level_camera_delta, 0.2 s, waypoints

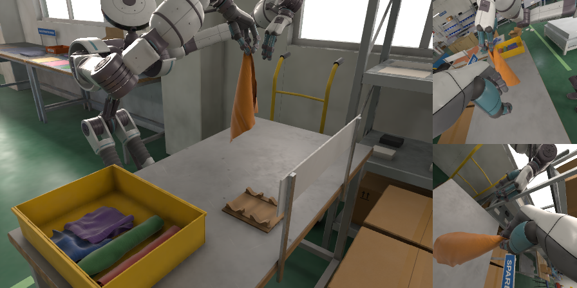R 124 172 1209, 31 89 -34, 76 -2 65, 0, tips 21 49 153, 32 61 155, 6 60 153. L 232 222 1427, -13 99 6, 40 0 92, 32, tips 21 -32 153, 30 -84 154, 6 -85 154. Base. Camera 1465, 0 42 91, 100 -1 0

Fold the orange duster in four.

R501500498493489493500t504528488i497481491m501493496 L500500500500500500501t500501500i500500500m500500500 B500500500
